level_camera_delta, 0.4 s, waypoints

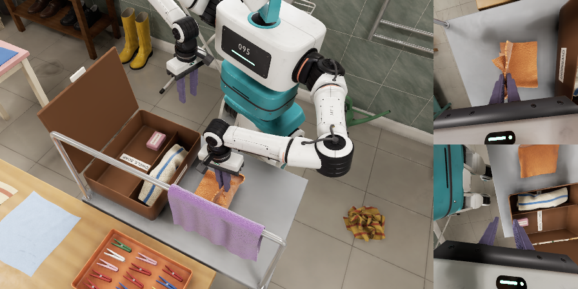R -70 819 839, -1 100 0, -70 -1 -71, 41. L 61 949 554, 13 99 -6, -89 15 44, 8. Base. Camera 1066, 3 79 61, 100 -4 0

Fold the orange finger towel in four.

R500500500500500500500 L460516520492500485498 B500500500
